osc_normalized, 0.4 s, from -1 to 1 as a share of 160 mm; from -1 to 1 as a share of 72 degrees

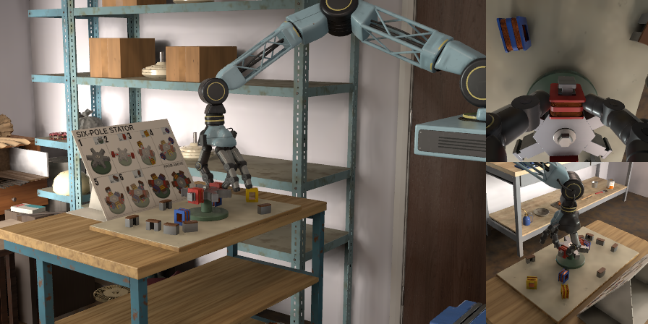R 755 346 960, -7 1 -100, -100 0 7, 34, tips 0 -30 175, 30 94 177, 0 27 177, -30 95 176. Camera -572 1931 1385, 60 -78 -17, -79 -61 0

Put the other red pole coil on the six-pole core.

[0.001, 0.002, -0.005, 0.000, 0.000, 0.000, 0.52, 0.000, -0.117, 0.037, 0.000, 0.000, 0.000, 0.000, 0.169, 0.064, 0.000, 0.000, 0.000]
